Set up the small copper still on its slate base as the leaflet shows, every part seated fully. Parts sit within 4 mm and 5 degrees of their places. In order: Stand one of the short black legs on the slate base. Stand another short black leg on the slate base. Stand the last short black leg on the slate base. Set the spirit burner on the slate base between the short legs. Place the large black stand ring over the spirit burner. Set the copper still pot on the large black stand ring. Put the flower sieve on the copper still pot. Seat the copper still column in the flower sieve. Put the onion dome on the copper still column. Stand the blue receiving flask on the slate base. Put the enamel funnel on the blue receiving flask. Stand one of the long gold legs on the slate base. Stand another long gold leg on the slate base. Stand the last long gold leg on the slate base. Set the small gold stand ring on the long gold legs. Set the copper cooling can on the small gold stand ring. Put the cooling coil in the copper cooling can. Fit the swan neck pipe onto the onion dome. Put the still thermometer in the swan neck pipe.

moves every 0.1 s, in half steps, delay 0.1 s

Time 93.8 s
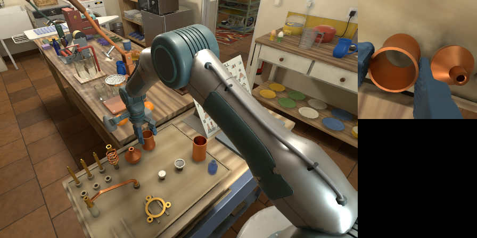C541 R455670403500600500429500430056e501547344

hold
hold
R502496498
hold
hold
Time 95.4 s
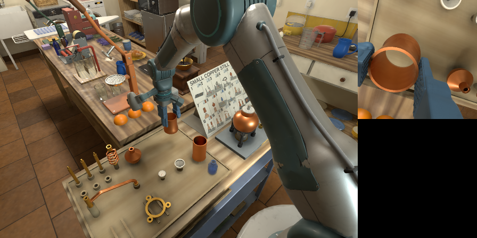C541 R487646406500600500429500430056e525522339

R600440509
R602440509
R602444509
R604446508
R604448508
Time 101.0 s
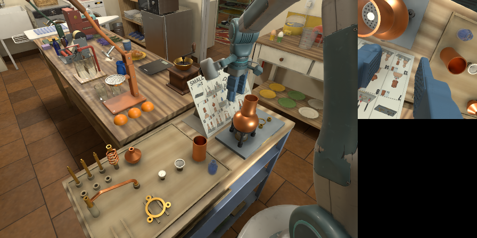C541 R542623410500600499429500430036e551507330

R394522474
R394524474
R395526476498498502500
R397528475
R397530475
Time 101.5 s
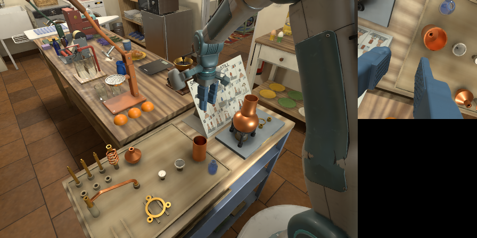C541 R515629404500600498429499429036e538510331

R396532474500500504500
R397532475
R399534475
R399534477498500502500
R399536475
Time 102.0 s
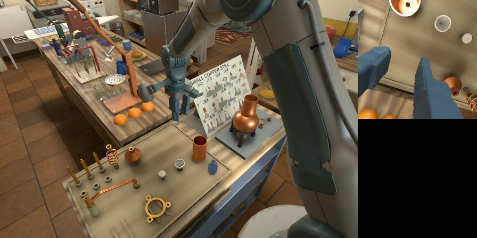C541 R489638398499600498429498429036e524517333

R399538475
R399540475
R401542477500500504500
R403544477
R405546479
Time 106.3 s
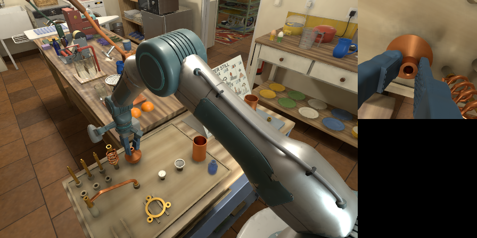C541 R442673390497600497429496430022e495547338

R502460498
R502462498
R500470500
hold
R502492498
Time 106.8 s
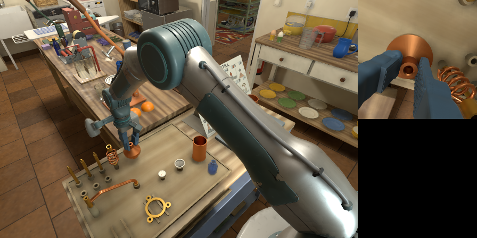C541 R442666390497600497429496430022e497543337

hold
R502496498
hold
hold
hold
R502498498
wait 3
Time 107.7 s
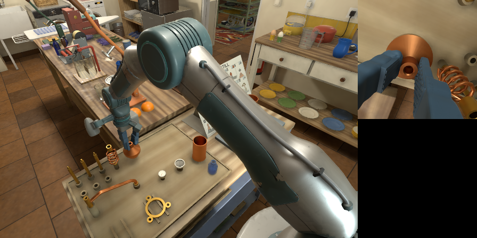C541 R442666390497600497429496430022e497543337

R516482502
R535468506
R562448511
R582440515
R595434519
R599434521
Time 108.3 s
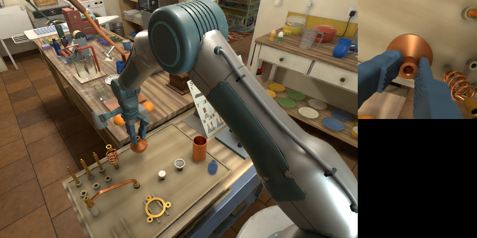C541 R455656392497600497429495430022e507530336

R599434521
R599434521
R599436521
R601438521
R601440521
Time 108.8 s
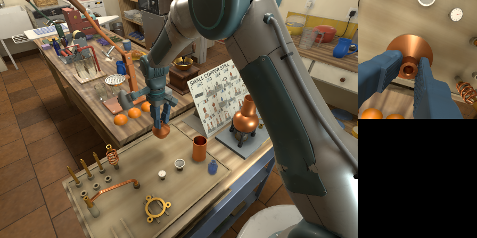C541 R480640398496600497429495430022e524517334

R603440521
R603440521
R603440521
R603442521
R603442521
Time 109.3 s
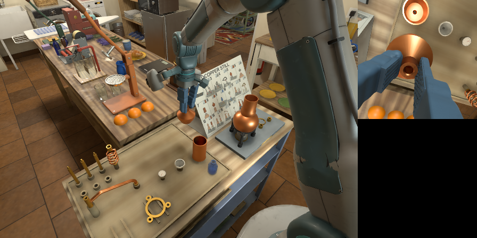C541 R509624404497600497429495430022e539509330

R603444521
R603446523
R605450522
R607452522
R609454522
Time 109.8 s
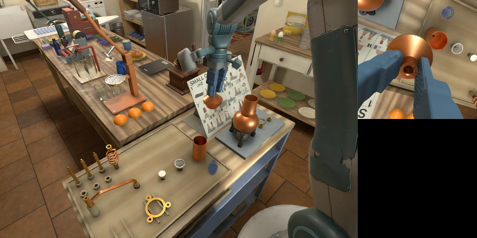C541 R533613410497600496429495430022e551505328

R609458522
R611466522
R609478520
R597500517
R576518514
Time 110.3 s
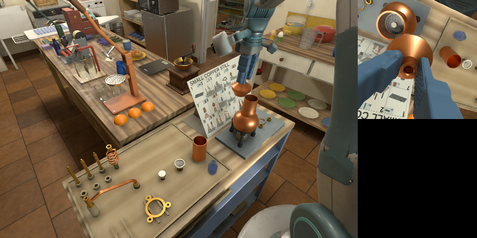C541 R561605416497600496429495430022e562506330

R543530509
R518528502502500498500
R504516496
hold
R500496496
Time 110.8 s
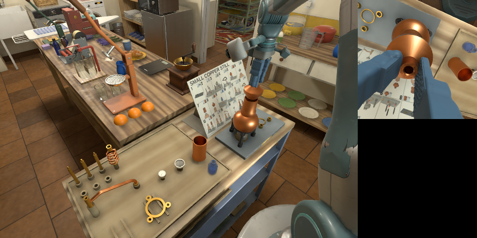C541 R569611418498600497429496430022e564508332

hold
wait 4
R500496496
hold
hold
R500502496
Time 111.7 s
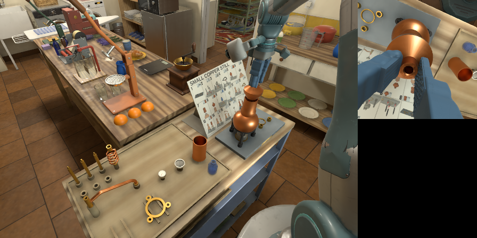C541 R569611418498600497429496430022e564508333

R500508496
R500512498
R500514498
R500514498
R500512496
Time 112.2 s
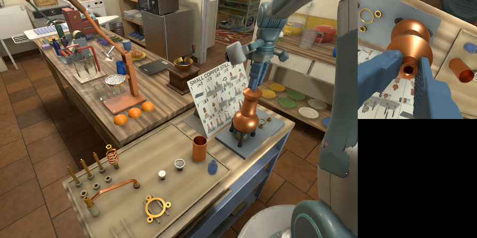C541 R569615418498600497429496430022e564509334

R500506496
hold
hold
R502500496500500500514
hold
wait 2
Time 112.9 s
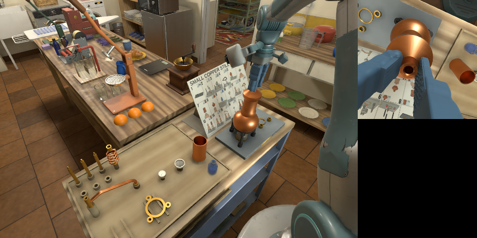C541 R569616418497600496429496430033e564510334

hold
hold
R498494496
R497492494
R497480494
R499464494
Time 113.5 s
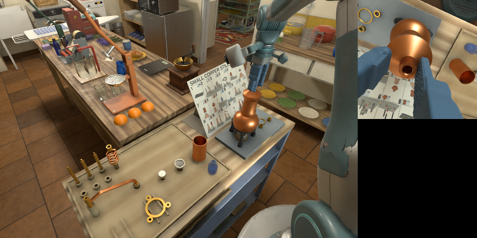C541 R569615417498600496429496430036e564509334

R491446489500506500500
R477436476500514500500
R461446460502524500518
R448468446502532500500
R441494438500536498500
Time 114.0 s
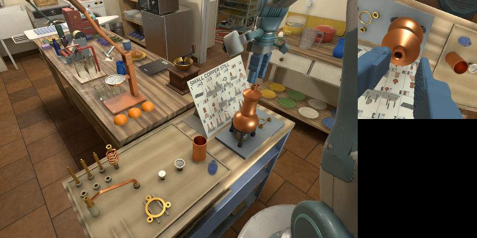C541 R563603412497600498421497439036e561502324

R439512439500538498500
R439526439500538500500
R438534437500538500500
R438542437500538500500
R436552437502538498500
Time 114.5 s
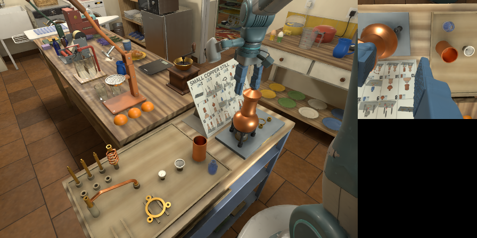C541 R547609397499600499405498469054e555498314

R439564439502538498500
R441572440500536500500
R446580446500534500500
R452588449500530500500
R459594454500526500500
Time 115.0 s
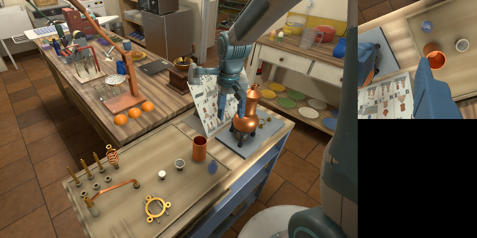C541 R532628383500600500400500500054e548499316

R465598462500522500500
R472602469502518500500
R479606476502512502500
R486598483500508502500
R495586491
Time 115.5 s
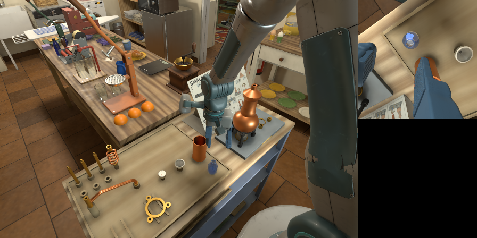C541 R525654375501600500401501516054e539510331

R498566496
R500546498
R500524498502500500500
hold
R500500496
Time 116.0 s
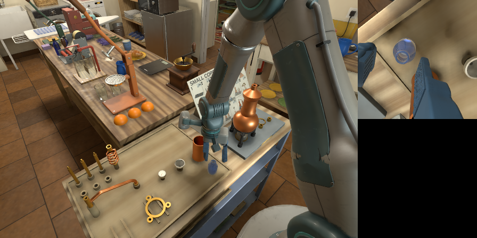C541 R524668375500600499402501518054e536516338

hold
hold
R502510498
R502524498
R502540498
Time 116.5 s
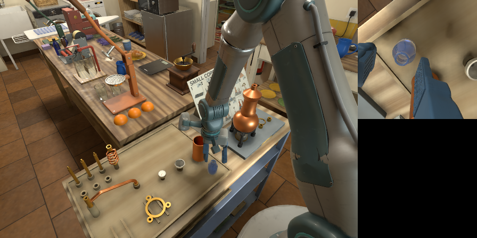C541 R524671375500600500402501518054e536518340

R500546498
R502546496
R500540498
R500530498
R500520498
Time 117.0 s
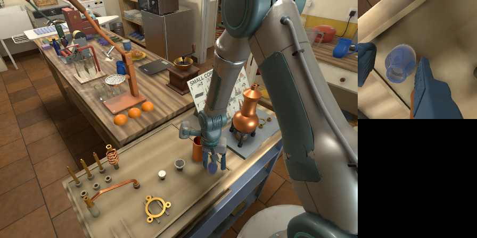C541 R524682375501600499402501518054e533527348

R504508498
R506500495
hold
hold
R500498498
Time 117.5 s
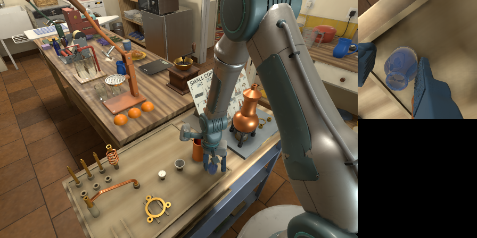C541 R525683375500600500402500518054e533528348

R500498498500500500460
R502498498500500500460
R502498498500500500460
R500498498500500500460
R500498498500500500490
R500498498502500500490
R500492496502500500490
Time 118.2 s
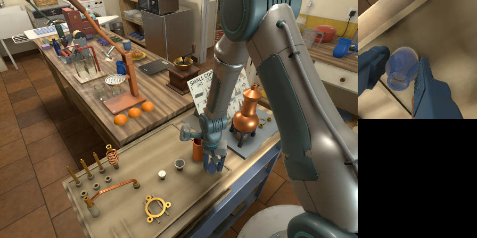C541 R525683375500600499402501518038e533528348

R500484496
R500474498
R502464498
R502460498
R502466496
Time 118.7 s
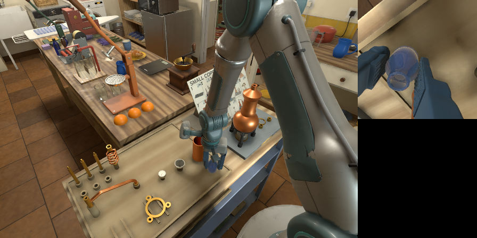C541 R525678375500600500402500518038e535523344

R500478498
hold
hold
R500498496
hold
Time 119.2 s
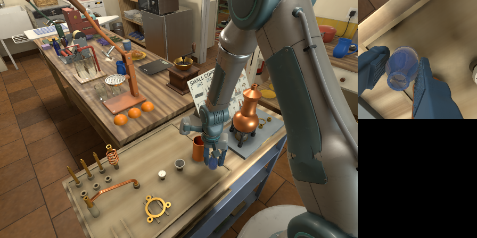C541 R525675375501600500402501518038e535521343

R502486496
R504466498
R510438503500504500500
R519414510500510500500
R536402514498516500500
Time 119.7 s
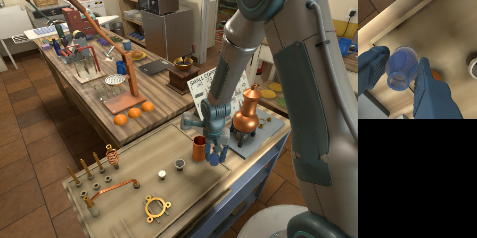C541 R527664376500600500402500521038e539513336

R551402520500522500500
R567410527500526500500
R580418529500530500500
R590430528500534498500
R596440527500538498500
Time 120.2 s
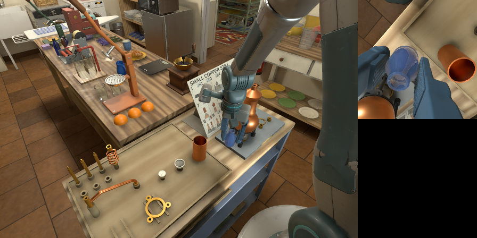C541 R544642382499600500410499544038e553503324

R602450529500538498500
R604458528500538498500
R604464530500540498500
R602472531500540498500
R601478535500540498500
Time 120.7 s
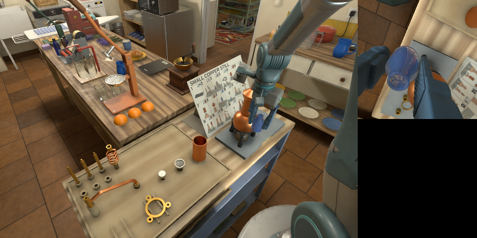C541 R570632390499600500430500572038e564502322

R599484539500540498500
R594490544500540498500
R586496549502538498500
R577502558502538496500
R570506567502540496500
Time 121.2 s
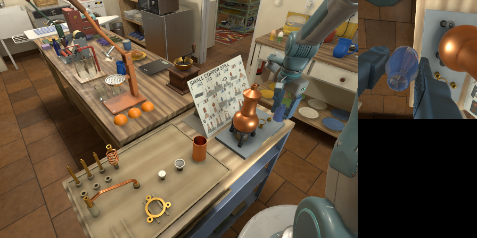C541 R593630403500600500459500591038e574507330

R561514576500540498500
R552522585502540500500
R539530592502538500500
R527538600502536498500
R515546601502534498500
